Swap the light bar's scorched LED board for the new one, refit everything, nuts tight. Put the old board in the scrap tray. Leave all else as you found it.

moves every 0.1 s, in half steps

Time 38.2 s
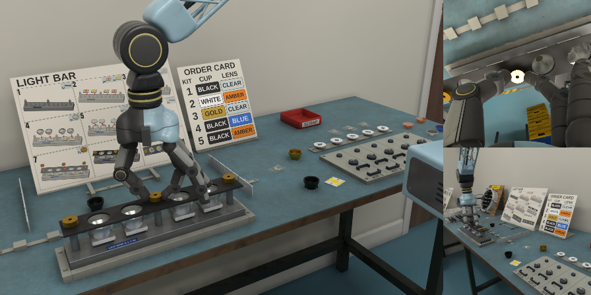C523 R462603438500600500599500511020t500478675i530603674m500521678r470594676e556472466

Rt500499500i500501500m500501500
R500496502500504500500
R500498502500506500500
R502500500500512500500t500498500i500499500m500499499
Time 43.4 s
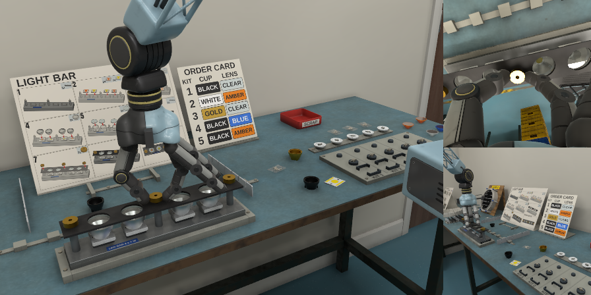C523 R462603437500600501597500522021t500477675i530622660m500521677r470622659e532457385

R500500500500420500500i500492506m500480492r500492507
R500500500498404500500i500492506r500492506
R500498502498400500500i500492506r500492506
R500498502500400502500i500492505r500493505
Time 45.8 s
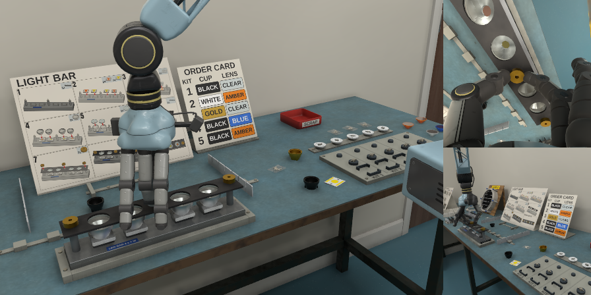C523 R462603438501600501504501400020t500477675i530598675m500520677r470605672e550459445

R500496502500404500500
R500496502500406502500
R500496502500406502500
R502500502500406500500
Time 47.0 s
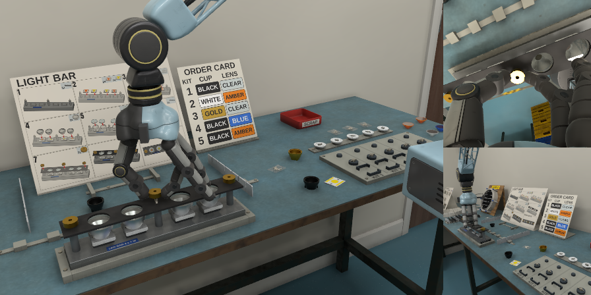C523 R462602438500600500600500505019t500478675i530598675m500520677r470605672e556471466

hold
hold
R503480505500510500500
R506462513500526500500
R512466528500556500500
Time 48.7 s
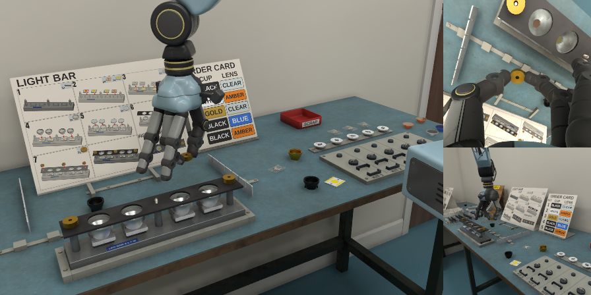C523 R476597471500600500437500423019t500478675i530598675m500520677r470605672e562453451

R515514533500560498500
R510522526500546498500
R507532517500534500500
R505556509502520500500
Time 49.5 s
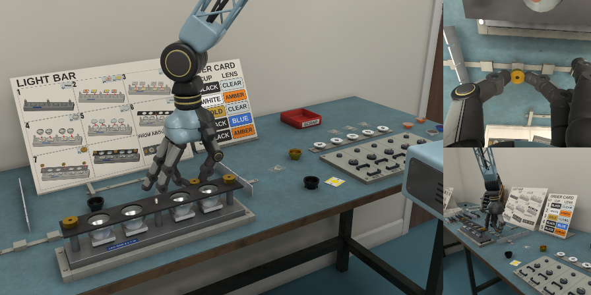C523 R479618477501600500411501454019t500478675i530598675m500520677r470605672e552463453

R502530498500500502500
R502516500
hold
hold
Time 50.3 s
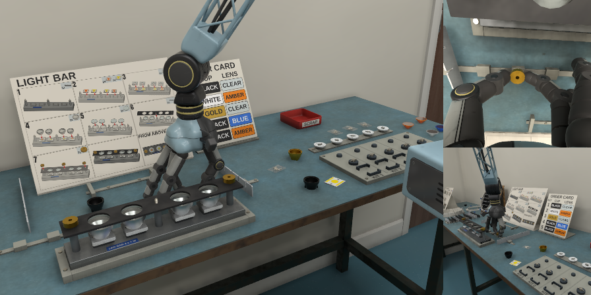C523 R479622477500600500411500454022t500477675i530598675m500522678r470605672e551466455

R500502500500502500500t500499500
Rt500499500m500500499r500501500
R500500498500500500500t500497500m500502500
Rt500493500i500507496m500506500r500505497
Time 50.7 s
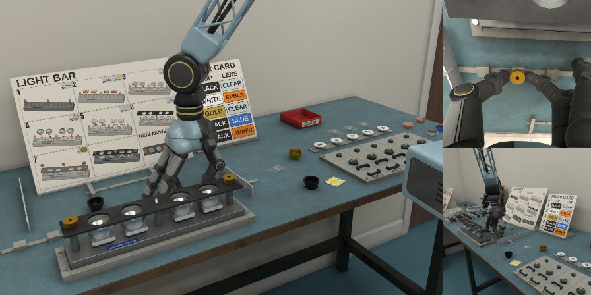C523 R479622477500600500411500454024t500475675i530598675m500523677r470606671e551466454

Ri500515491m500507500r500510493
Ri500520487m500505500r500512491
R500496500t500498501i500518487r500508494
R500472502r500505496
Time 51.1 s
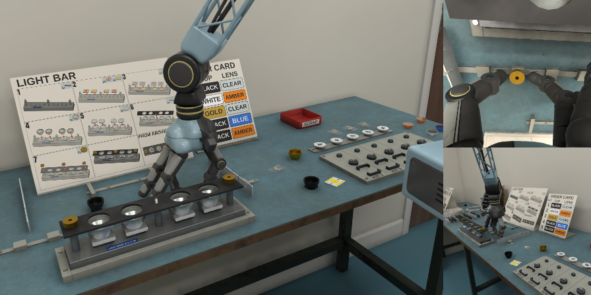C523 R479622477501600500411501454037t500469675i530619662m500529678r470616665e551466454

R500440502i500507494r500505496
R500410500
R499398496500506500500r500505496
R484410483500532500500i500502498r500505495
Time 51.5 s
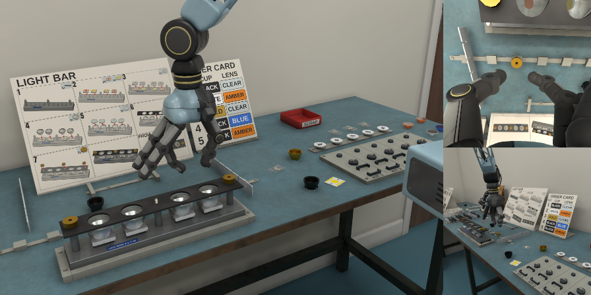C523 R478603477500600500409500458037t500469676i530624658m500529678r470620661e557456450

R471434467498564498500i500501499r500505496
R461462455498582498500r500504496
R457482450498588498500
R459492451500588500500r500505496
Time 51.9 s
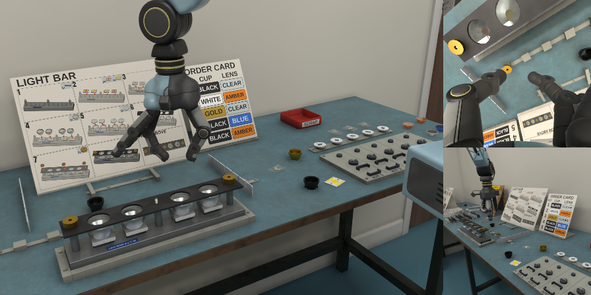C523 R470595467500600500402500518037t500469676i530624657m500529678r470621660e553452438

R459498453500588500500
R461500453500586500500
R463500453500586500500r500501499
R461500453500586500500
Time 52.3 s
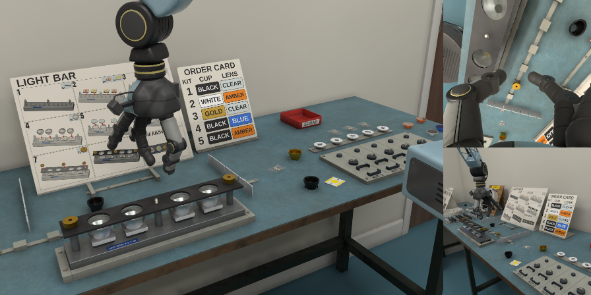C523 R461595457500600500433500574037t500469676i530624657m500529678r470625656e545452426

R461500453500586500500
R461500455500584500500
R461500455500584500500
R461500453500586500500
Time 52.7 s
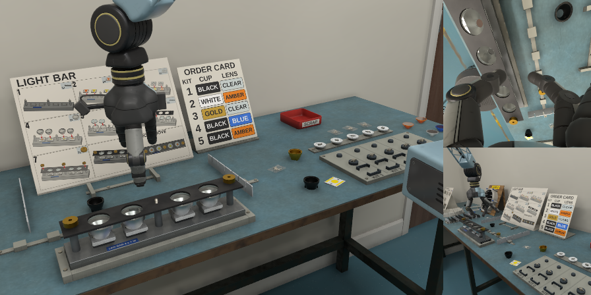C523 R452595448500600500491500600037t500469676i530624657m500529678r470625657e537455413

R461500453500586500500
R461500453500586500500
R463500455500586500500
R463500455500584500500
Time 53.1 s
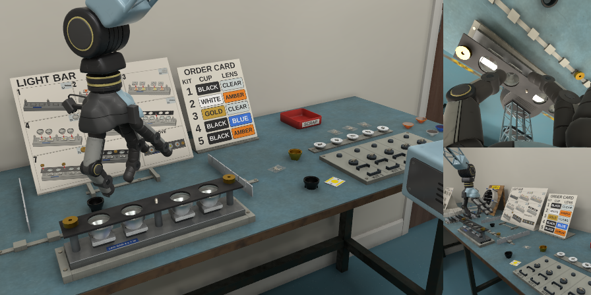C523 R444595438500600499553501585037t500469676i530624657m500529678r470625657e531459400

R463500455500582500500
R463502455500582500500
R461500455500582500500
R463500455500582500500
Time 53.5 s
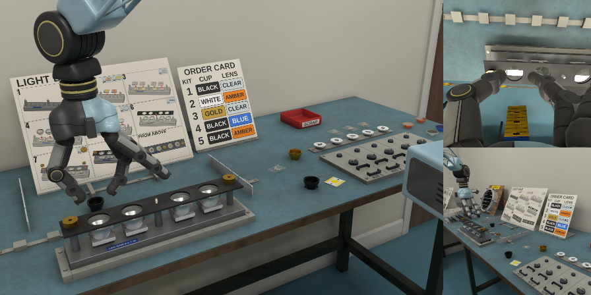C523 R435595428500600500592500538037t500469676i530624657m500529678r470625657e525465388

R464500458502578500500
R470502463500572500500
R473504467500560500500
R480508474500548500500
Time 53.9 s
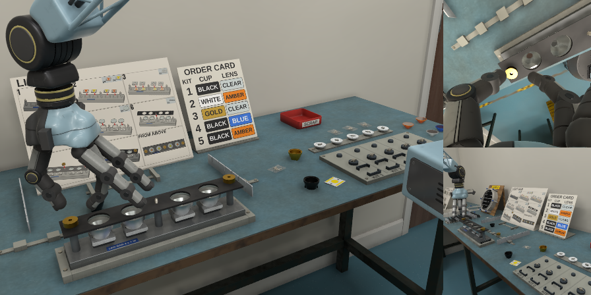C523 R429596421500600500599500489037t500469676i530624657m500529678r470625657e521472378

R485520481500534500500
R490530488500522500500
R494532497500510500500
R500526498
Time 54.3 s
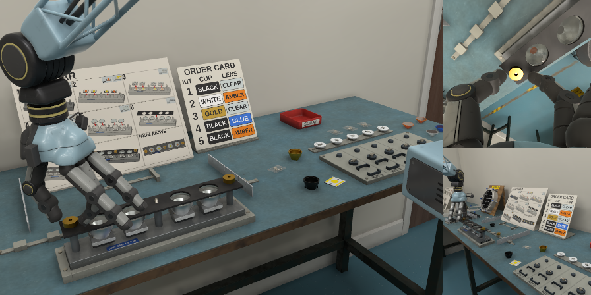C523 R427602419500600500597500474037t500469676i530624657m500529678r470625657e518477375

R502514500500500502500
hold
Rm500500501
hold
Rt500502500
R498502502t500505500m500497500
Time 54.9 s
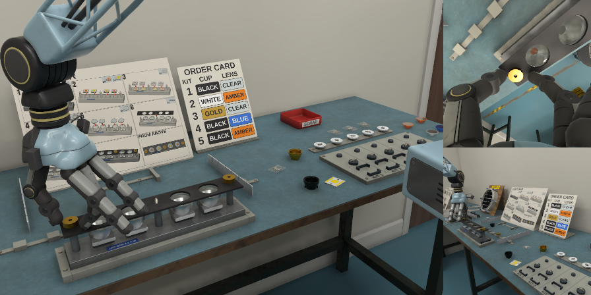C523 R427603419500600500597500474036t500469676i530624657m500529678r470625657e518477375

R498504502t500505500m500495500
R498504502t500505500
R500504502t500501500m500495500
R500504502500498500500m500496500
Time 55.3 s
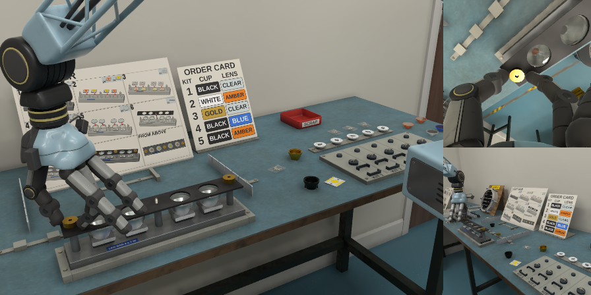C523 R426603419500600500597500475029t500473676i530624657m500525678r470625657e518478376

Rt500499500m500496501
R502504502500498500500m500496501
R502504502502492500500t500501499m500499500
R500504502502462502500t500507498i500498502m500493498r500498502
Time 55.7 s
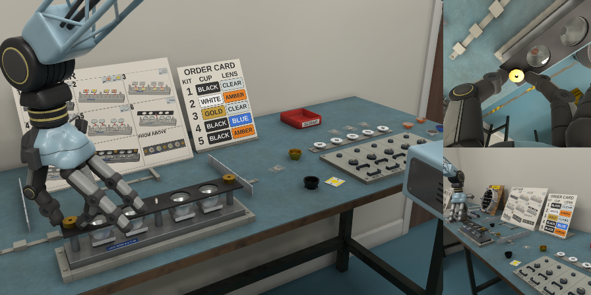C523 R426603419500600500597500478026t500473676i530624657m500522678r470625657e518478376

R500504502500428502500t500512497i500493506m500486495r500494505e503490521
R500502502500410500500t500515496m500481493r500493506
R500502502500406500500i500492506r500493506
R500502502500406502500t500512496i500492506m500482493r500492506
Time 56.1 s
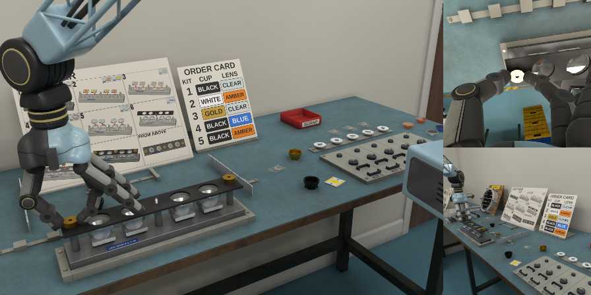C523 R426603419500600500593500537019t500478675i530617663m500520677r470619662e519476381

R500502500500404502500i500492506r500492506
R500500500500404502500i500492505r500492506
R500500502500404500500i500492505r500492505
R500500502500404500500i500492505
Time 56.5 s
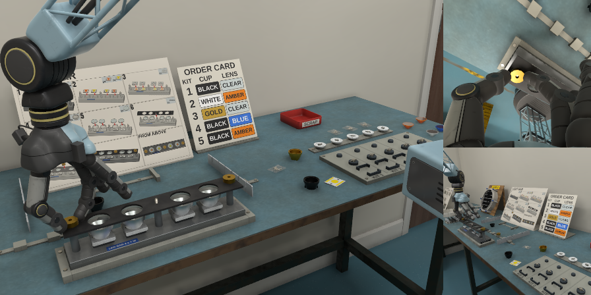C523 R426603419499600500546500589020t500477676i530607670m500520677r470610669e520473390

R500502500498402500500i500492505r500497502
R506502499498402500500i500493504r500495503
R514502502500402498500
R519502505502402498500t500515495m500487496r500497501
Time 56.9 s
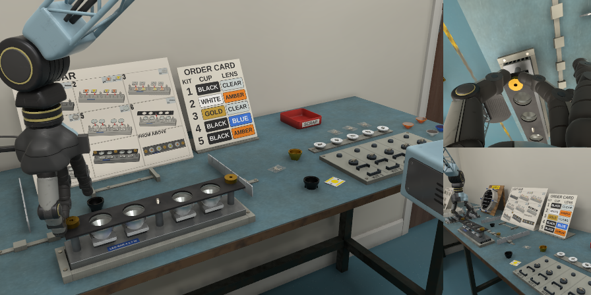C523 R423603417498600499477500597009t500478675i530600675m500510673r470603673e521472399

R526502512503400496500i500498501m500492498r500499500
R535498522503400496500t500496502i500524483m500515507r500523483
R538496530502402498500t500492503m500515506r500522485
R541496537502432498500t500489504r500518487
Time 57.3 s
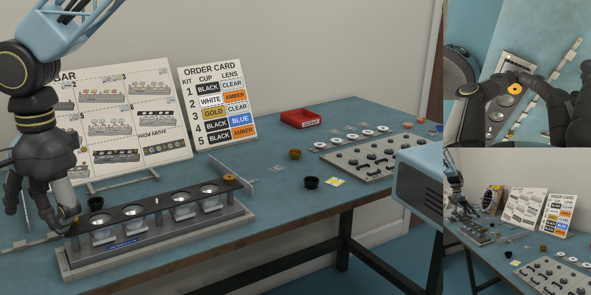C523 R423603417500600500418500558008t500484673i530615664m500515677r470618663e525468407

R529498523500470498500t500490504i500510492r500507494
R510502514t500496502
R494508497t500500501m500496499
R480516485500500498500t500503499m500496499r500503497
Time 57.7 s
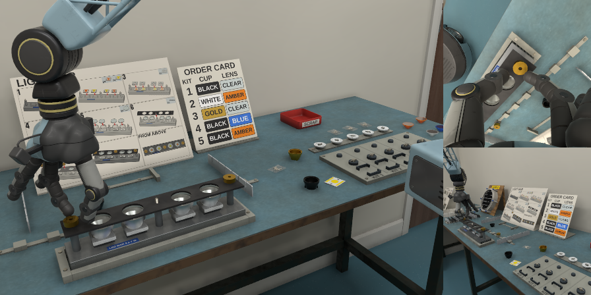C523 R428601421499600499412500547023t500474677i530625656m500521678r470622659e524470410

R484518485t500504499
R501502496500500500500t500504499
Rt500505499
R500504502m500496499
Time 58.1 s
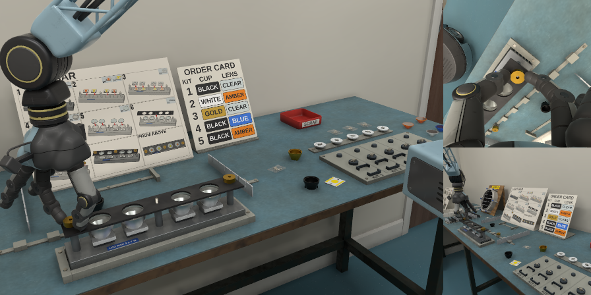C523 R426603419500600499411501546023t500476677i530625656m500523679r470622659e523472409

R499504504t500504499
Rt500505498m500495499
R500500500500500500500
Rm500494498
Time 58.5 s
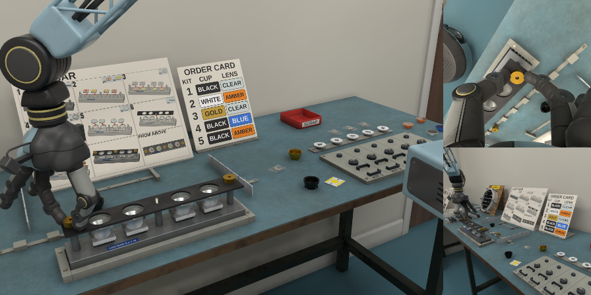C523 R426603419501600500411501546022t500477676i530625656m500522679r470622659e523472409

Rt500506498
Rm500493498
hold
Rt500504498m500496498
R502498502t500500498m500500498
R503496505502500502500t500496498m500504498
Rt500495499m500504499
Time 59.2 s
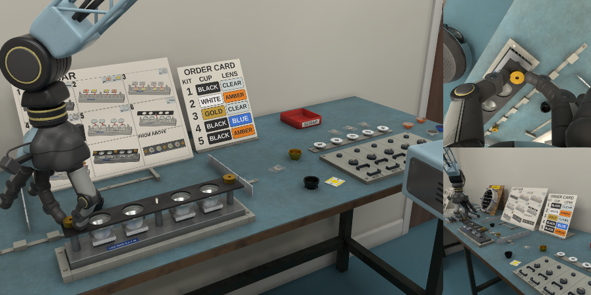C523 R426603419500600500411500546025t500475675i530625656m500523677r470622659e523472409

R504496503500502500500t500494499m500505500
R502500500500504500500t500496501m500504501
R500500500500512500500t500497501
R500498498500544500500
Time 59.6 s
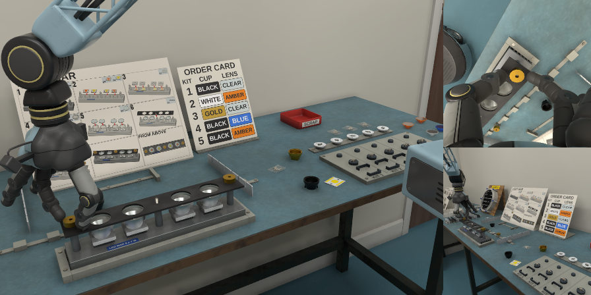C523 R426602420500600500413500550035t500470675i530625656m500528677r470623659e523471408

R502500500500578500500
R502500500500596500500
R500498500500598500500
R500498500500596500500
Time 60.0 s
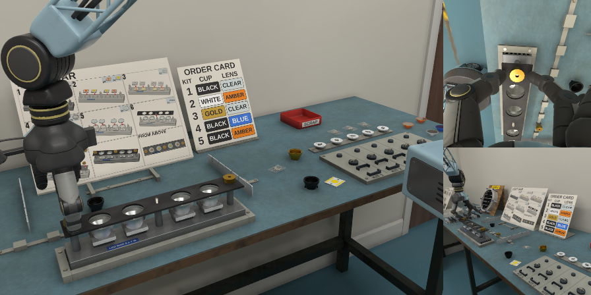C523 R426602420500600500461500592036t500469676i530625656m500528678r470623659e522471401

R502500500500596500500
R502500500500598500500
R500500500500598498500
R500500498500594498500
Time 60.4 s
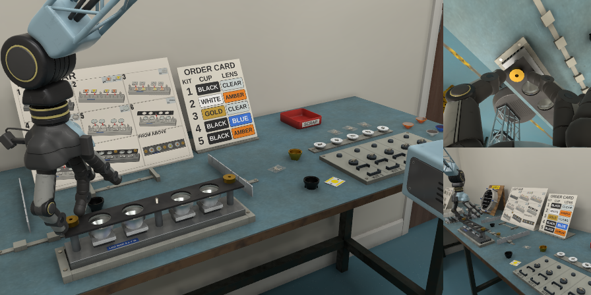C523 R427602420500600500533500594036t500469676i530625656m500528678r470623659e521472392

R500502500500592500500
R502500500500592500500
R502500500500592500500
R500500500500592498500
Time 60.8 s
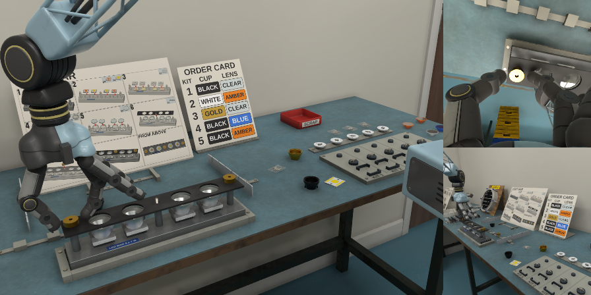C523 R427602419500600500586500551036t500469676i530625656m500528678r470623659e520474385

R500500500500592498500
R500500500500592500500
R502502500502592500500
R502500500502568498500
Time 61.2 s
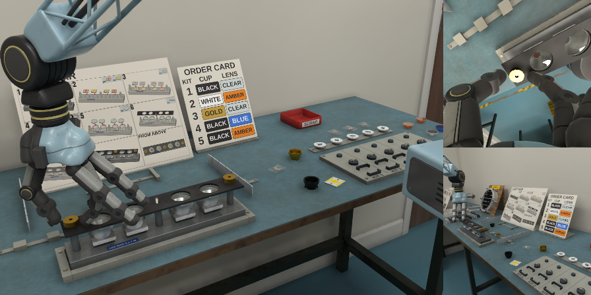C523 R427602419500600500599500484036t500469676i530625656m500528678r470623659e518477377

R500500498500530500500
R500498502500506500500
hold
R500500500r500502498
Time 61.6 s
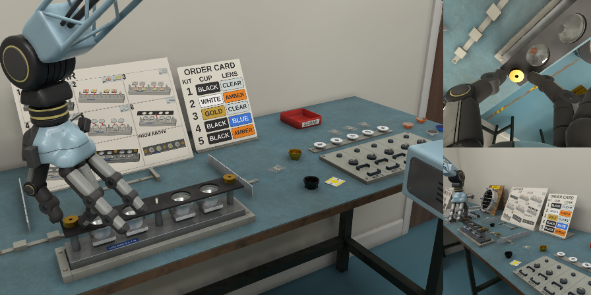C523 R426602419500600500596500471036t500469676i530625656m500528678r470623659e518478375

R500504500t500503500m500497500
R502504500t500504500m500496500
R502504500t500504500
Rt500504500m500496500
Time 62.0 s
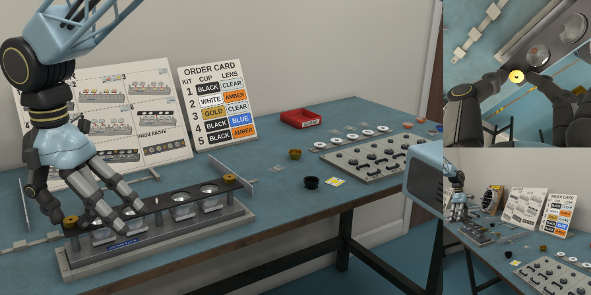C523 R426603419500600500596500471030t500472676i530625656m500524678r470622660e518478375

Rt500499500m500496500
hold
R502502500500498500500m500496501
R500502500500494500500t500504499i500499501m500497499
R500502500500472500500t500510497i500493506m500490496r500499500
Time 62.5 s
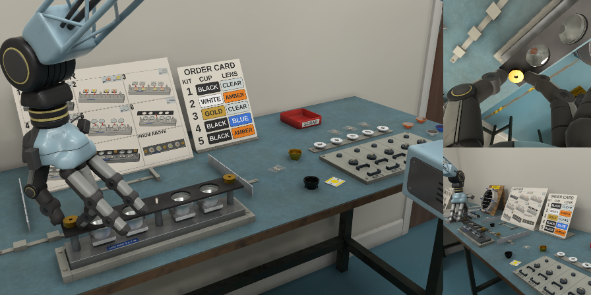C523 R427603419501600500596500472027t500471676i530625656m500521678r470622660e518478376

R500502502500436502500t500515496m500482493r500495504
R499500504500414502500t500513496i500493506r500493506
R500498502500408502500i500492506m500483494r500494505
R498498502500408500500i500492506r500495503
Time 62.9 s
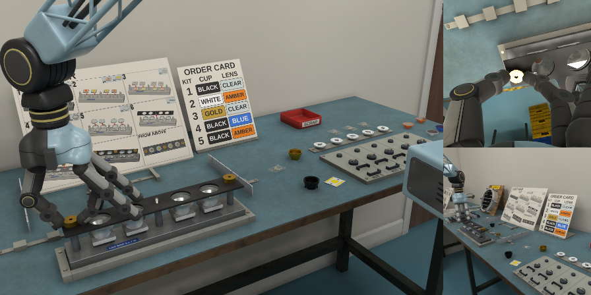C523 R427603419500600500596500528020t500476675i530617663m500519676r470613666e519475382

R500498502500406500500i500492506r500495503
R498498500500404502500i500492505
R498498500500404502500i500492505r500502499
R498498500500404502500i500492505
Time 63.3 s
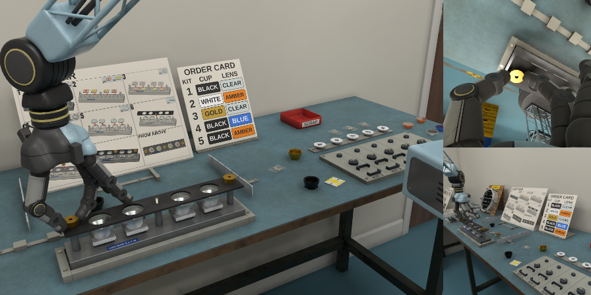C523 R427603420500600501554499584019t500476675i530607670m500519676r470603673e520473390

R498498500500404502500i500492504e506492535
R504498499498402500500
R510498500500402498500
R517500505500402498500t500515495i500496502m500487495
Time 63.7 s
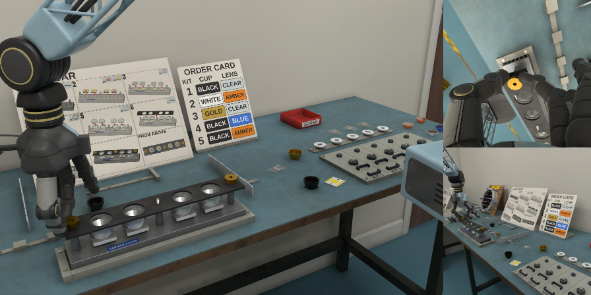C523 R423603418498600500486499599013t500475675i530599674m500511674r470608671e521472397

R525500510501400496500i500496502
R533498520501400496500t500512496m500492497
R540494527502400498500t500495503i500521487m500515507r500513490
R543492533502410498500t500493504
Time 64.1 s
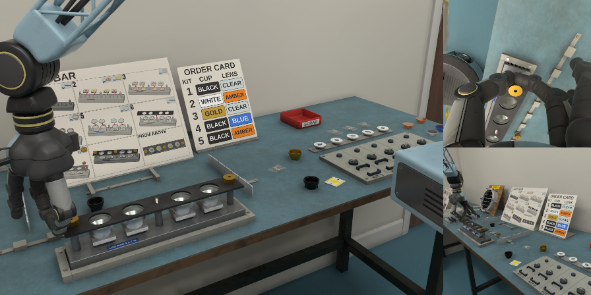C523 R422604416499600500424499565000t500486672i530599674m500506673r470609669e525468406

R534492526500446500500t500491505
Rt500495503i500514490m500507502r500507494
R503504505500498498500
Rt500501500m500498499r500505496
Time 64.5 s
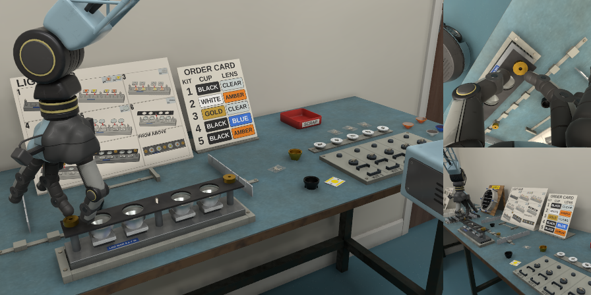C523 R430600422498600500411499545023t500475677i530622659m500522679r470618663e526469411

R474520484t500503499m500498499
R487516490i500501499m500498499r500505496
R502502500500500502500m500497499r500505496
Rt500504498m500497499
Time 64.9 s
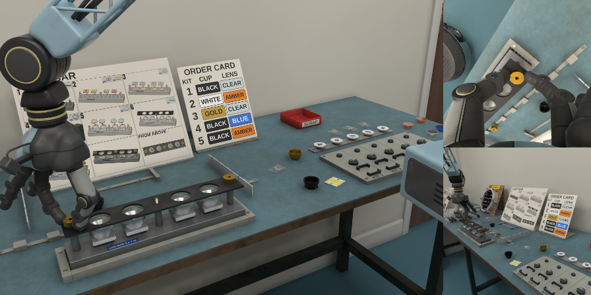C523 R426603419500600500410500545023t500476677i530624657m500523679r470623659e524471409

R501502504t500504498m500495499
R500504502m500495499
Rt500507498i500498502m500492497r500501499
R502498500500500500500t500512496i500493506m500485494r500497502
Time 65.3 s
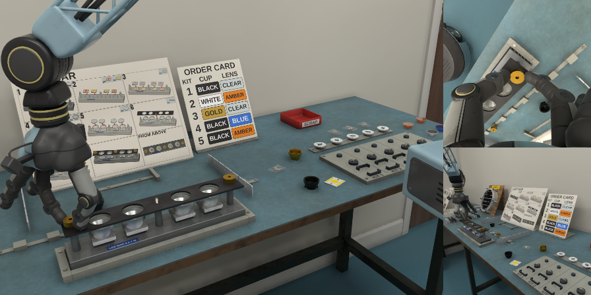C523 R426603419500600500410500545023t500476676i530624657m500522679r470623659e523472409

R500498500t500516494m500478491r500493506
Ri500492506r500492507
Rt500515495i500492506r500493505
Ri500492506r500494504
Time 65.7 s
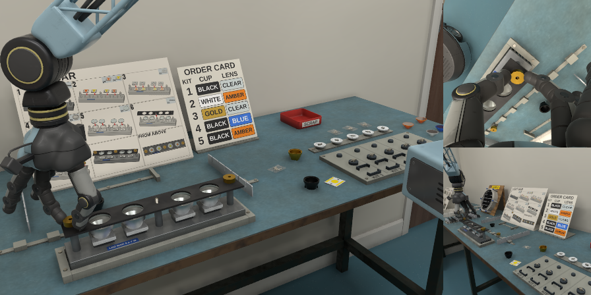C523 R426603419500600500410500544021t500478676i530615664m500521678r470613667e523472409

Rt500512496m500483494r500497502
R502496502t500504499i500501499m500493498r500501499
R501496504t500499500i500505496m500501500r500503498
R501496504
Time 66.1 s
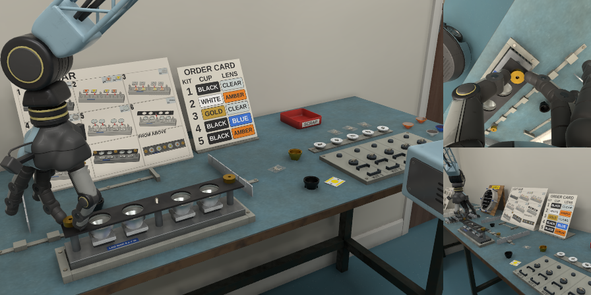C523 R426603419500600500410500544023t500476676i530613666m500523678r470611668e523472410

R501496504500502500500t500499499
R502498502500504500500m500500499
R500500500500510500500t500498500m500502500
R500500498500540500500t500494500i500503498m500506500r500503497
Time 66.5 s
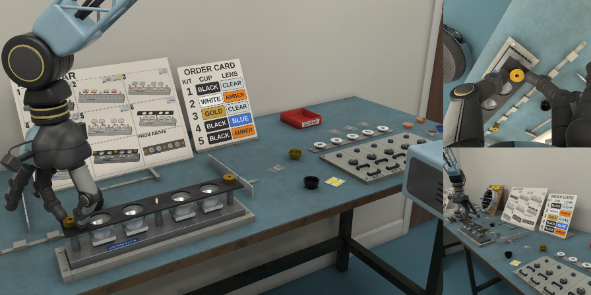C523 R426602420500600500412500548026t500475676i530616664m500523678r470613667e524471409

R500500498500576500500t500493500i500506496m500505500r500507494
R500500498500594500500i500507495r500509493
R500500500500598500500t500498500i500505496r500508493
R502498500500598500500r500505496
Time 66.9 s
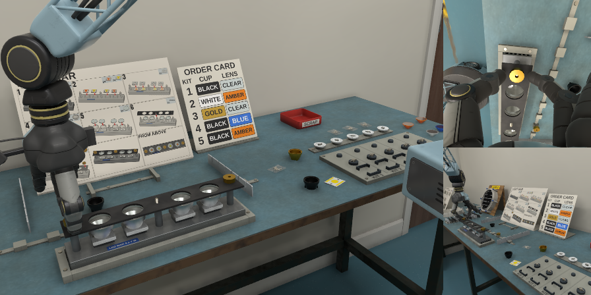C523 R426602420500600500458500591037t500468676i530623659m500528678r470623659e522471402

R502498498500596498500t500501500i500501498r500502498
R500500498500596498500r500504496
R500502500500596500500i500502498r500503497
R500500500500596500500i500503497r500504497
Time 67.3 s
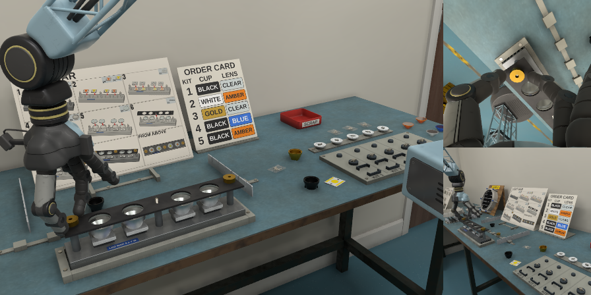C523 R426602420500600500529500596036t500469676i530620661m500528678r470622660e521472393

R502500500500594500500i500503497
R500500500500592500500i500505496r500503497
R500500500500592498500i500503497r500501499
R500500500500592498500
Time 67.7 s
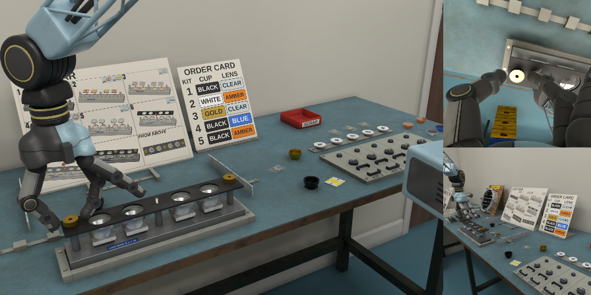C523 R426602420500600500584500554036t500469676i530621660m500528678r470625657e520474385

R500500500502592500500i500505496
R502500500502592500500i500505496
R502500500500592500500
R500502500500572500500
